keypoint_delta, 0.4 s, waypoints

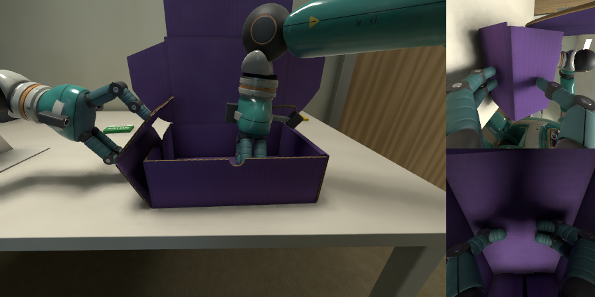R 37 193 311, -11 99 -1, 5 0 -100, 42, tips 0 -30 129, 12 30 130, -12 29 130. L -134 109 306, 94 33 6, 33 -94 -3, 65, tips 0 33 136, 12 -49 147, -12 -48 147. Base. Head 0 24. Camera 197, 0 41 91, 100 0 0

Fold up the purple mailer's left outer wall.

R500512498498500507499502497t500500500i500509508m500500500 L449504497496541503478523504t500498498i500503500m500504500 B500500500
